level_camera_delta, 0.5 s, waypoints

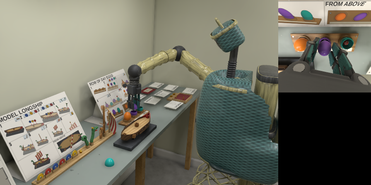R -18 665 1653, 0 100 0, 71 0 71, 40. Base. Camera 756, 1 33 94, 100 -2 0

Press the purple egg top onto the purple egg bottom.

R500533501500500500494 B500500500
